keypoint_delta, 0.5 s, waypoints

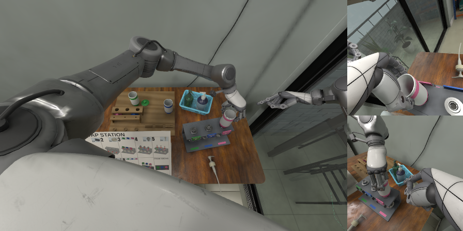R 450 546 355, -48 82 -32, -43 10 90, 0, tips 27 85 103, 30 114 134, 5 43 70, -11 40 63. L 286 610 376, 0 100 -1, -81 1 59, 50, tips 13 -16 134, 25 -82 135, 7 -82 136, -11 -47 60. Base. Head 22 58. Camera 847, 0 85 53, 100 0 0

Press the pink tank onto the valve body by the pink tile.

R500500500t500500499i500504498m500500500r500500501 L499515500512499491489500509t500471494i498514497m500513496r500500500
